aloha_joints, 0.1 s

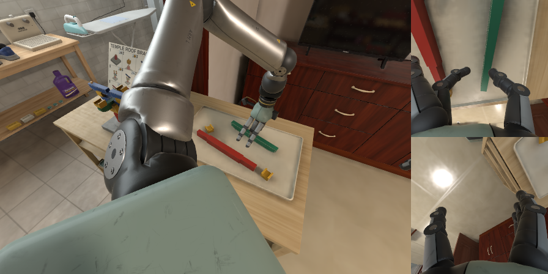R joints 132 -2 -126 69 -71 52 66, 591 -12 294, 0 0 -100, 0 100 0, 126, tips 0 -75 145, 23 74 147, 0 74 147, -23 74 147. L joints -43 130 21 104 -55 20 -28, 497 426 88, 0 0 -100, 94 34 0, 33, tips 0 26 145, 23 -102 129, 0 -25 146, -23 -102 129. Torso joints 675. Base. Head 65 48. Camera 89 74 600, 28 60 -75, 91 -42 0
[-0.755, 2.266, 0.362, 1.817, -0.959, 0.347, -0.483, 0.27, 0.000, 0.026, 0.145, 0.023, -0.102, 0.129, 0.000, -0.025, 0.146, -0.023, -0.102, 0.129, 2.302, -0.043, -2.207, 1.206, -1.245, 0.907, 1.157, 1.00, 0.000, -0.075, 0.145, 0.023, 0.074, 0.147, 0.000, 0.074, 0.147, -0.023, 0.074, 0.147, 0.675, 0.000, 0.000, 0.000, 1.132, 0.838]

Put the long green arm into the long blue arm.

[-0.823, 2.320, 0.401, 1.776, -0.921, 0.350, -0.457, 0.27, 0.000, 0.026, 0.145, 0.023, -0.102, 0.130, 0.000, -0.025, 0.146, -0.023, -0.102, 0.129, 2.302, -0.042, -2.206, 1.207, -1.245, 0.907, 1.158, 1.00, 0.000, -0.075, 0.145, 0.023, 0.074, 0.147, 0.000, 0.074, 0.147, -0.023, 0.074, 0.147, 0.675, 0.000, 0.000, 0.000, 1.132, 0.838]
